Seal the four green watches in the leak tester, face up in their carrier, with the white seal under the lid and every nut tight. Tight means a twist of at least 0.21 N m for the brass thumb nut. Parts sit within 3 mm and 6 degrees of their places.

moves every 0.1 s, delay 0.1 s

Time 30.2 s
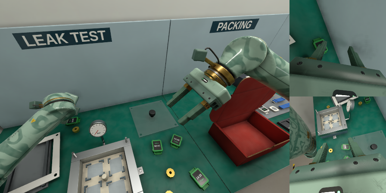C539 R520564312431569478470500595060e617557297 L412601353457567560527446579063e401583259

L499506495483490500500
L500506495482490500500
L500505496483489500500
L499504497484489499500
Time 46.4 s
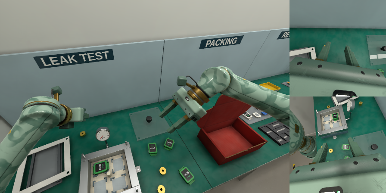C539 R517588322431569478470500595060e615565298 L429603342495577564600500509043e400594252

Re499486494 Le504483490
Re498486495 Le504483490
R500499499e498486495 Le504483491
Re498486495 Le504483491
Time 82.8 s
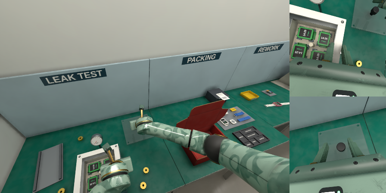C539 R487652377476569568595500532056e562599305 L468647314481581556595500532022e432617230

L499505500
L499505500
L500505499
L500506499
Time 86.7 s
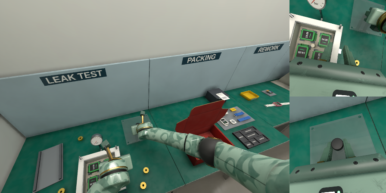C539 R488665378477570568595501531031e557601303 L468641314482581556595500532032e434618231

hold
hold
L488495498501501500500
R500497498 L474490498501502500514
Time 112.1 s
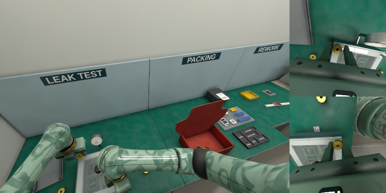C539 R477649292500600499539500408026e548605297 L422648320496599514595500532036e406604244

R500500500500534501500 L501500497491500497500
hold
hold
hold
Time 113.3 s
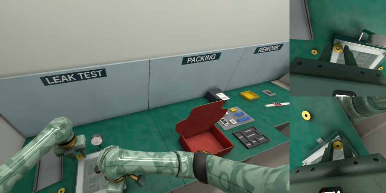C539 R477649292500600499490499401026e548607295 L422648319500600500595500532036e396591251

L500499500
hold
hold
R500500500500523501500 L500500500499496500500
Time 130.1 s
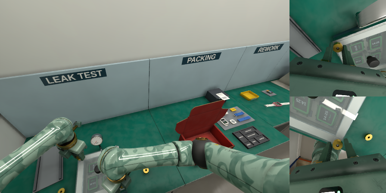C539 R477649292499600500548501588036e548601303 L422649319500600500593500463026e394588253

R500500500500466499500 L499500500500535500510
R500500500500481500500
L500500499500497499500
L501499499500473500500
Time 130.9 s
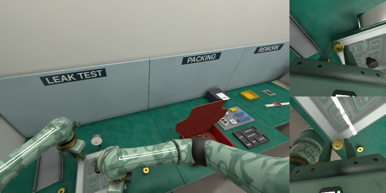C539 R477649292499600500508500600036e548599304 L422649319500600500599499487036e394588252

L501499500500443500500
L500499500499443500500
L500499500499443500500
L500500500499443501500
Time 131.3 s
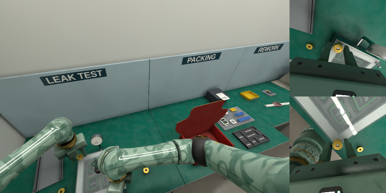C539 R477649292499600500509500600036e548599304 L422649319501600500577500563036e394589252

L500500499499443501500
L500499500500444500500e502504498
R500499500 L500499500500444500500
L501500499500443500500
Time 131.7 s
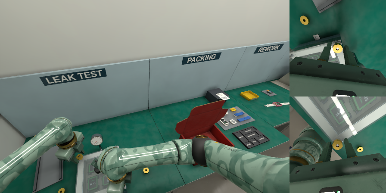C539 R477649292499600500509500600036e548599304 L422649319500600500507500600036e395589252

L501500499500443500500
L500500500499443500500
L500499500499443500500
L500499500499444500500
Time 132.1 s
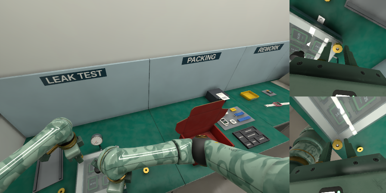C539 R477649292499600500509500600036e548599304 L422649319500600500431500572036e395590252

L500500499500444500500
L500500500500444500500
L500499500500445500500e503503499
L501499500499453500500
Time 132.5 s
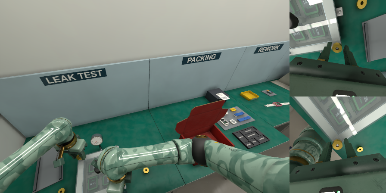C539 R477649292499600500509500600036e548599304 L422649319500600500400500500036e395590252

L501500499499465500500
L500500499500480500500
hold
hold
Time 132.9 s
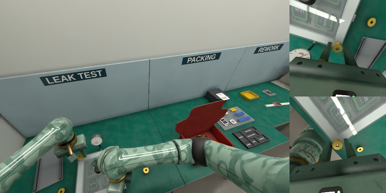C539 R477649292499600500509500600036e548599304 L422649319501600500409500458036e396591252

hold
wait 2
L500500500500486500500
R501500500 L500499500500471500500
L500499500499465500500
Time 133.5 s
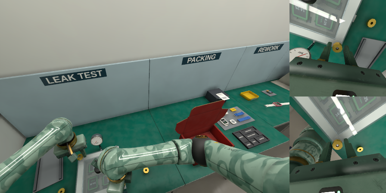C539 R477649292499600500509500600036e548599304 L422649319501600500413501452036e396591251

R500500500500498500500 L500500500499465500500
R500500500500488500500e499502499 L501500500500464501500
R500499499500479500500 L500500499500467501500
R500499499500483500500 L500499499500479500500
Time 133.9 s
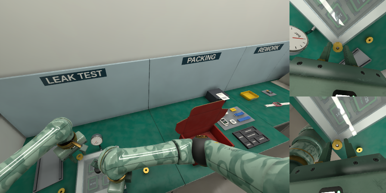C539 R477649293499600500502500600036e548600304 L422649319500600500448500415036e396591252

hold
hold
L500500500500500500500
R500500499500500500479 L500500500500500500479
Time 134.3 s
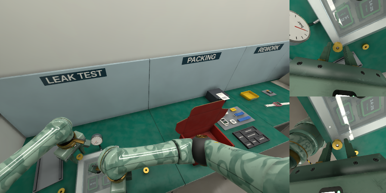C539 R477649292499600500487500599036e548599304 L422648319500600500465500407036e396591252

hold
hold
hold
R500500500500506500500 L500499499500506500500
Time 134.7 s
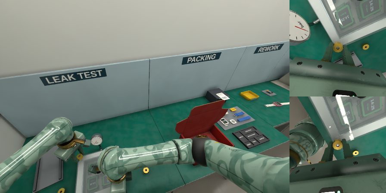C539 R477649292499600499487500599026e548599304 L422649319500600500465500406026e396591252

R500500500500517500500 L500499499500517500500
R500500500500531500500 L500499499500532500500
R500500500500544500500e500504495 L500499499500545500500
R500500500500553501500 L500500499501553500500
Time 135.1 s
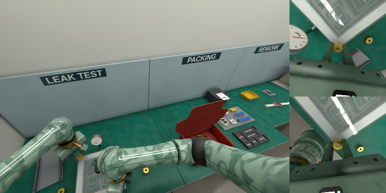C539 R477649292499600500518500598026e548599304 L422649319500600500437500422026e396591252

R500500500500555501500 L500500499501555500500
R500500500499555501500 L500500498500556500500
R500500500499554501500e501505495 L500500498500556500500
R500500500499554501500 L499500498500555500500
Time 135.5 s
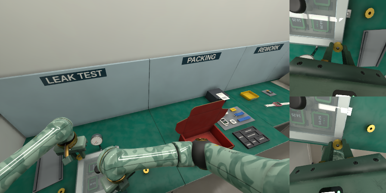C539 R477649292499600500582501557026e548601302 L422649319500600500401500489026e396590252

R500500501500555501500 L499500498500556500500
R500500501500554501500e501505494 L499500498500556500500
R500499501500554501500 L499500498500556500500
R500499500500554502500 L498500498500555500500
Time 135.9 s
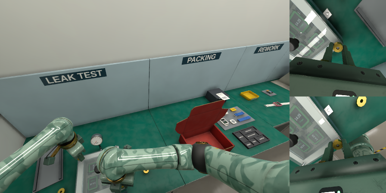C539 R477649292500600499598500482026e548603300 L422649319500600500423500564026e395589252

R500499500500555502500 L498500499500555500500
R500499500500555501500e501506492 L498500499500555500500
R500499500500554501500 L498500499500556500500
R500499500500554501500 L498500499501556500500
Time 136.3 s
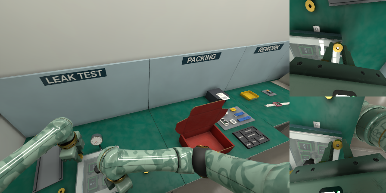C539 R477649292500600499556500417026e548605298 L422649319501600500491500600026e395589252

R500499500500555501500 L498500499501556500500
R500499500500555501500e501506491 L498500500501556500500
R500499500500554501500 L498500500501555500500
R500499500500554501500 L498500500501555500500
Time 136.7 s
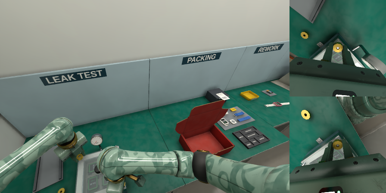C539 R477650292500600500481500402026e548607295 L422649319501600499565500576026e394588253

R500499500500554501500 L498500500501556500500
R500499500500549502500e500506490 L498500501501551500500
R500499500500541502500 L499500501501542500500
R500499500500531501500 L499500501501531499500
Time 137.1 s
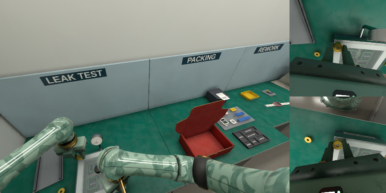C539 R477650292499600500420500440026e547609291 L422649319500600499599500512026e394588253

R500499500500521501500 L499500501501522499500
R500499500500514501500 L499499501501515500500
R500499500499509500500 L499499501501510500500
R500499500499506500500 L499499500501506500500
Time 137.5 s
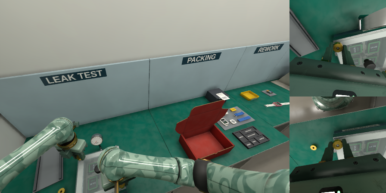C539 R477650292499600500407499464026e548610289 L422649319500600499599500484026e394588253

hold
hold
R500499500500501500510 L499499500500502500510
hold
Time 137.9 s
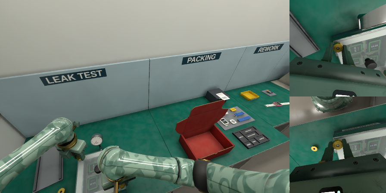C539 R477650292499600499406499466026e547610289 L422649319500600500598500481026e394588253

hold
hold
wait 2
R500499499 L501499500
R500495499 L500495500
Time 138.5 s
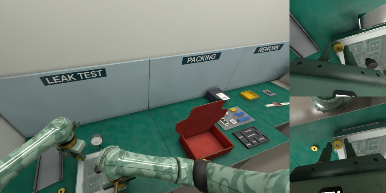C539 R477649292499600499406499467036e547610289 L422649319500600500598500480036e394588253

R500491500 L500491500e500500500
R500487500 L500487500
R500484500e499492513 L501484499
R501483500e499488518 L500483499
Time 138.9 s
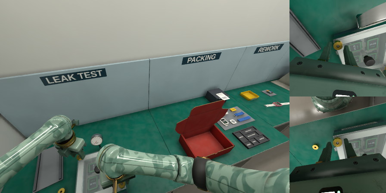C539 R477645292499600499406499467036e547609291 L422645319500600500598500480036e393587253

R502486501e501488518 L499486498
R510492509500496500500 L493496491500499500500
R519499518500491501510 L486506481500497499510
R528507526501486501500 L479515470499495499500
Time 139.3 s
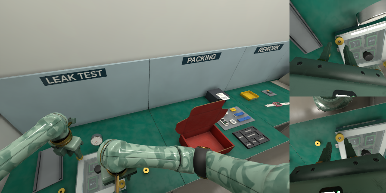C539 R479641295499600500407499463036e548605297 L420641316500600500598500481036e391585252

R533516529501484500500e534506493 L476520464499495499500
R533524527500484499500e531507489 L477524462500495500500
R530529524500485498500 L481526463500494500500
R525529520501487498500 L486525468500495501500
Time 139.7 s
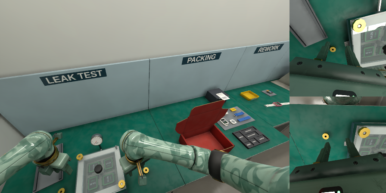C539 R492648307498600500417498444046e561607295 L411650302501600500599499488046e384587237

R520525516501489499500 L491521475500496501500
R514519511500492500500 L494516482500497501500
R509513507500495500500 L496511487
R505506503 L498506493500499500500
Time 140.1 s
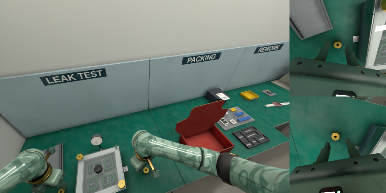C539 R499658313499600500426499433046e569607293 L407658292500600500600500494046e381588227

hold
R500500500
hold
R500501499 L501501500
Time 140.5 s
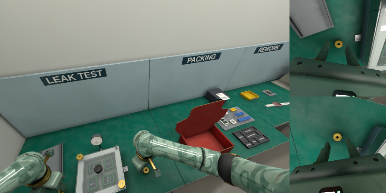C539 R500659313500600500427500432046e570607293 L407659291500600500600500494046e381588225

R502508497 L502508498500499500500
R503515496 L503515496
R503518496 L503518496500499501500
R502516497 L502516498500499501500
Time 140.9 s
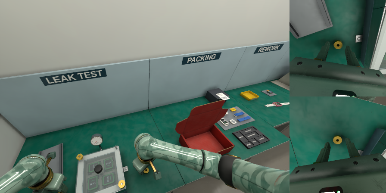C539 R501663312500600500426500432046e570608292 L407664290500600500600500495046e382590225

R501513499 L501513499500499500500
R500509500 L500509500
R500505500 L500505500
hold
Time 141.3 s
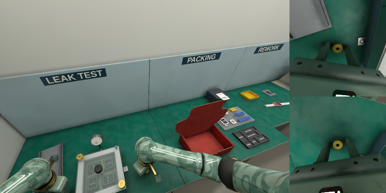C539 R501669312500600500426500432046e570609290 L408669290500600500600500496046e384592225

hold
R501499500500500500469 L500499500500500500469
hold
R500500500
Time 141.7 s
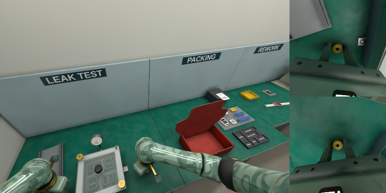C539 R502669312500600500426500432026e570609290 L408669290500600500600500496026e384592225

hold
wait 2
R491492504500497500500 L506489498500498500500
R482483510501493500500 L512477495500495500500
R473474516501489500500 L518467492499493500500
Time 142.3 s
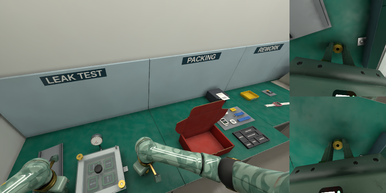C539 R500668312500600500427500431026e569609291 L409667290500600500600500498026e384592225

R468470518501487501500 L522462489498491500500
R465468519501486501500 L526460488499490500500
R465468519501485500500 L529462487499490500500
R465469519501484500500 L532469484499489500500
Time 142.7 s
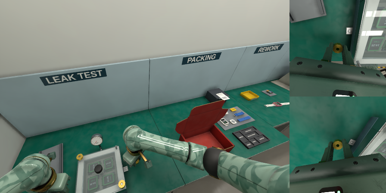C539 R488656320499600501441500419026e557605298 L418652286499600500600501510026e380588225

R464470520500484500500 L532476482500488500500
R464474519500484500500 L531486482500489500500
R465479517501484500500 L527496484500491500500
R470489514501486500500 L520502489500494500500e508510501
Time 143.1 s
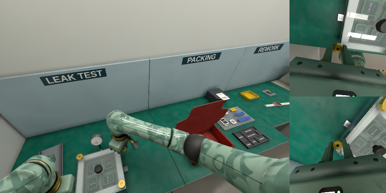C539 R472644328499600500461500408026e541597305 L430642280499600500597501526026e380586228

R477497511500489499500 L513504493500496500500
R484503507500492499500 L507503496
R490506505500494499500
R496505503
